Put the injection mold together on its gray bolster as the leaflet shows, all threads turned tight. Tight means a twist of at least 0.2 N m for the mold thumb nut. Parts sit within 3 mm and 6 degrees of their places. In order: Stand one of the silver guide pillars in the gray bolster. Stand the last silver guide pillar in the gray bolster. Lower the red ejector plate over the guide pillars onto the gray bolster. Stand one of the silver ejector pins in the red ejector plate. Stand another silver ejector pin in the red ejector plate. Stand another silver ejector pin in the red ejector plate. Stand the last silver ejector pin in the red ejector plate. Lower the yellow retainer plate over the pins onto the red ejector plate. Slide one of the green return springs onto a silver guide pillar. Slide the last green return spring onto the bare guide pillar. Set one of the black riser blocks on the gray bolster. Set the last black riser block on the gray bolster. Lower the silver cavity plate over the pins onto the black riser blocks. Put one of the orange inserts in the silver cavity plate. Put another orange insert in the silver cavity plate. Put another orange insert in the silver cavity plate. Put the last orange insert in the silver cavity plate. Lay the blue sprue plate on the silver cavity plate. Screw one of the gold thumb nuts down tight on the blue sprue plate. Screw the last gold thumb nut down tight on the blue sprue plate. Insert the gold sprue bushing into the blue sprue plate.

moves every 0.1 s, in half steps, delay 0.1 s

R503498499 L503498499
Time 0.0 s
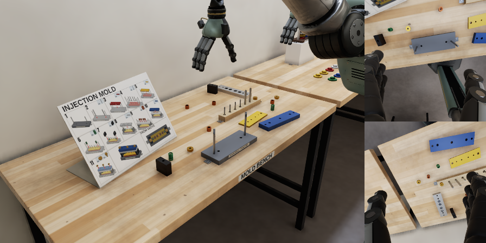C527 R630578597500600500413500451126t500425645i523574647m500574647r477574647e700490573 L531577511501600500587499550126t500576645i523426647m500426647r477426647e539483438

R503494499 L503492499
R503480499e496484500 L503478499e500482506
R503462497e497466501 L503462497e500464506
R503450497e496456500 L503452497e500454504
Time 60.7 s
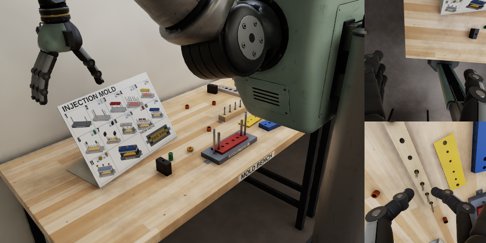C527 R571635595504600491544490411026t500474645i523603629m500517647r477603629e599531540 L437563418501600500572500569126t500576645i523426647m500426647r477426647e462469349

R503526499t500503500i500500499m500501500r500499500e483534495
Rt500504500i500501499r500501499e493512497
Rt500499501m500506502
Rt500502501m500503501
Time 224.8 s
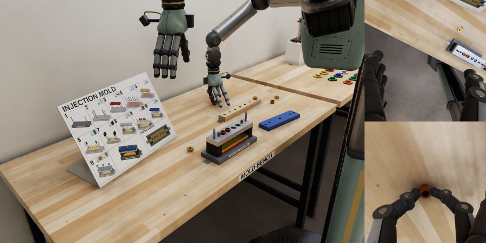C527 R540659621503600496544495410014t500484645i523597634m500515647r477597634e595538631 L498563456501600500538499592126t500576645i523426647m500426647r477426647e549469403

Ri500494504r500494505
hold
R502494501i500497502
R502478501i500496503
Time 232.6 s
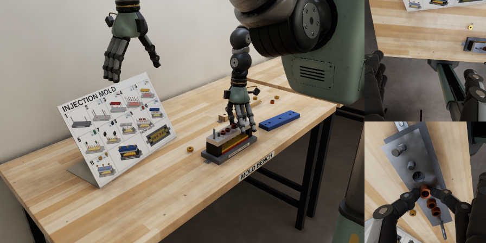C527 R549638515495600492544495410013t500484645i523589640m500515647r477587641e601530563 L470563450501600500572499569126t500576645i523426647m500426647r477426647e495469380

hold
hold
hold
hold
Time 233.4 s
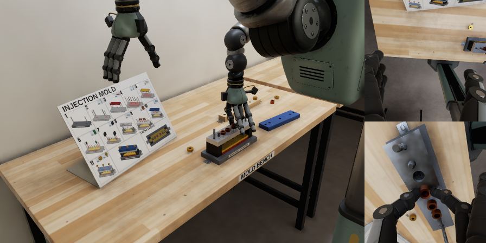C527 R549638515500600495543495410013t500484645i523589640m500515647r477587641e597530561 L470563450501600500572499569126t500576645i523426647m500426647r477426647e495469380

hold
R503500499
hold
hold
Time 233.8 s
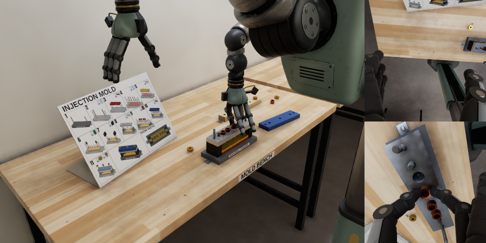C527 R549639515500600495543495410013t500484645i523589640m500515647r477587641e597530561 L470563450501600500572499569126t500576645i523426647m500426647r477426647e495469380

Rt500507498m500490497r500501499
Rt500502499m500497499r500501500
Rt500499500m500501500
Rr500501499
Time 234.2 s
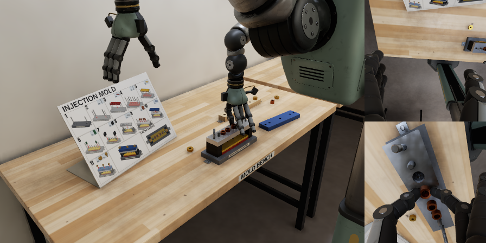C527 R549639515500600495543495410014t500483645i523589640m500515647r477586642e597530560 L470563450501600500572499569126t500576645i523426647m500426647r477426647e495469380

Rt500499500
Rt500499500m500501500r500499501
Rt500497500m500503500r500498502
Rt500495499i500504497m500505499r500505497
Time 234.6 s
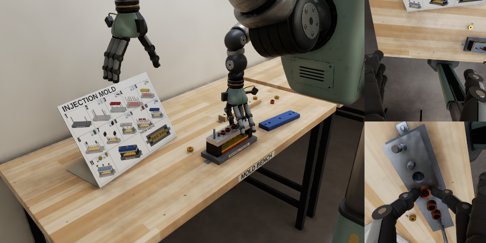C527 R549639515500600495543495410018t500482645i523589640m500517647r477587641e597530560 L470563450501600500572499569126t500576645i523426647m500426647r477426647e495469380

Ri500507495m500504499r500509494
Ri500510492r500511492
Rt500499500r500508493
Rr500507494
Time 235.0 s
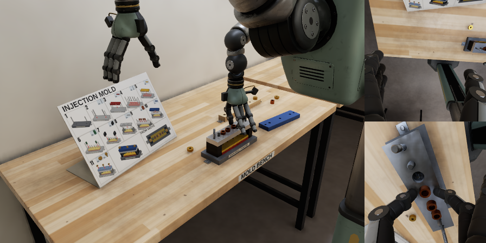C527 R549639515500600495543495410026t500477645i523595635m500521646r477594637e597530560 L470563450501600500572499569126t500576645i523426647m500426647r477426647e495469380

Ri500507494r500507494
Ri500508493
Rr500504496
R502494501i500503497r500502498
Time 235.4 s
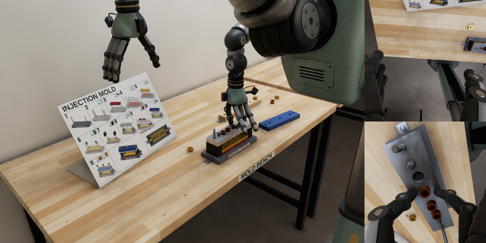C527 R549639515500600495543495410027t500477645i523601631m500521646r477601631e597530560 L470563450501600500572499569126t500576645i523426647m500426647r477426647e495469380

R503474503r500502498
R509452510
R525442534i500503497
R543444560t500498500m500502500r500504497e570456530
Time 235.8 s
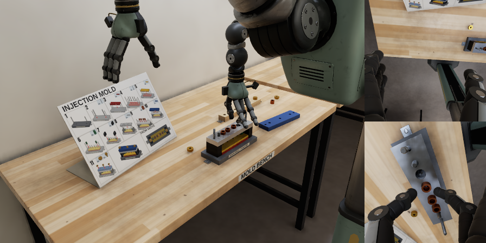C527 R550632516500600495543495410027t500477645i523600631m500521646r477600631e599527561 L470563450501600500572499569126t500576645i523426647m500426647r477426647e495469380

R553458577e582460531
R557474583r500502498
R557486588
R557492588
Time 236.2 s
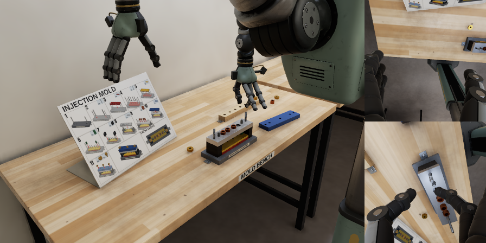C527 R562624533500600495543495410030t500476645i523600631m500523646r477603629e616519568 L470563450501600500572499569126t500576645i523426647m500426647r477426647e495469380

R555496587
R556498585501500498500e571494507
R555498587e566494503
R557500588e565500500
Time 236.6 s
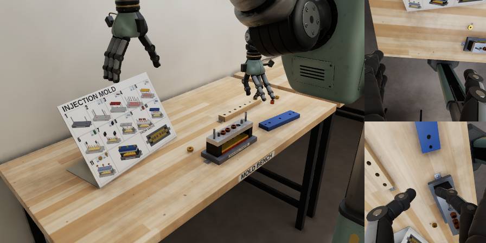C527 R574623553501600495544495410030t500475645i523600631m500523646r477603629e635518571 L470563450501600500572499569126t500576645i523426647m500426647r477426647e495469380

R556500585e559504498
R556498585e553502496
R556500585e545502495
R554498586
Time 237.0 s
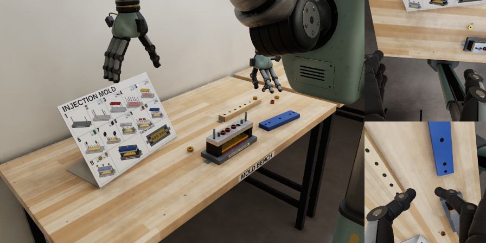C527 R587623572501600495544495410030t500475645i523600631m500523646r477603629e650518570 L470563450501600500572499569126t500576645i523426647m500426647r477426647e495469380

R556498585
R556500585
R554504584
R554508586503500499500
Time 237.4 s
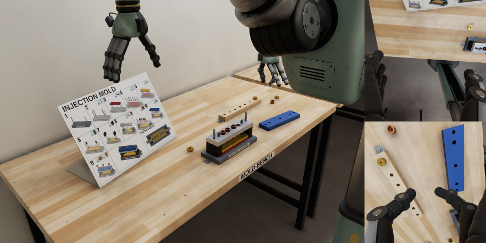C527 R599624591501600494544495410030t500475645i523600631m500523646r477603629e659519569 L470563450501600500572499569126t500576645i523426647m500426647r477426647e495469380

R552520584
R550532579
R545550570e480540507
R537566558e474550507
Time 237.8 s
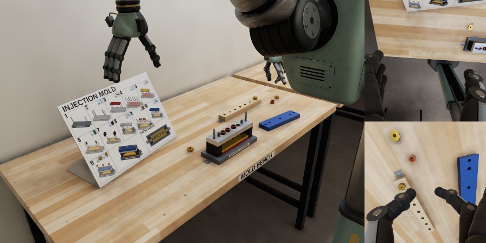C527 R611630610501600495544495410030t500475645i523600631m500523646r477603629e659522569 L470563450501600500572499569126t500576645i523426647m500426647r477426647e495469380

R529584540e463554507
R516588526e462562504 Le498498506
R507578509
R503556499500500500500
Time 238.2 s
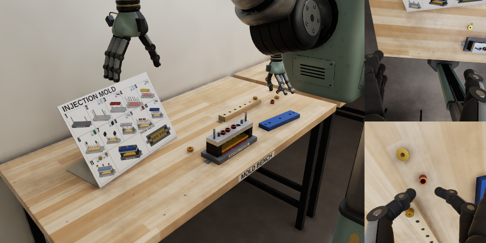C527 R617648618502600495544495410030t500475645i523600631m500523646r477603629e653534570 L470563450501600500572500569126t500576645i523426647m500426647r477426647e495468381

R499524497
hold
hold
R501496498
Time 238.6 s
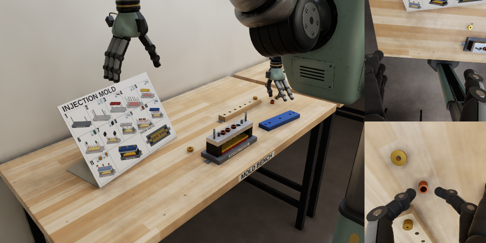C527 R617654618502600495544495410030t500475645i523600631m500523646r477603629e650539570 L470563450501600500572500569126t500576645i523426647m500426647r477426647e495469380

hold
hold
R499496497
hold
hold
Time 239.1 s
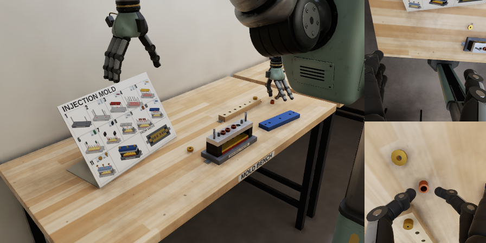C527 R617653618502600495544495410030t500475645i523600631m500523646r477603629e650539570 L470563450501600500572500569126t500576645i523426647m500426647r477426647e495469380

hold
R497504497
R495510496503500499500
R497514497
R499514497
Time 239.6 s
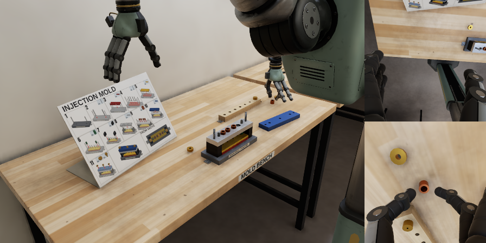C527 R616655618502600496544495410030t500475645i523600631m500523646r477603629e649539570 L470563450501600500572500569126t500576645i523426647m500426647r477426647e495469380

R499516497
R501514498
R501508498500500500500
hold
